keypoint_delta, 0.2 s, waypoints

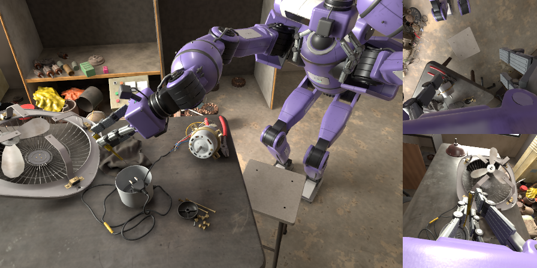R -240 519 562, -83 56 -2, 2 7 100, 11. L 320 428 740, 0 100 0, 78 0 -62, 128. Camera 1433, 0 67 74, 100 0 0

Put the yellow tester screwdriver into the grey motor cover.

R506503480495488491489484469 L500500500500499501500499501
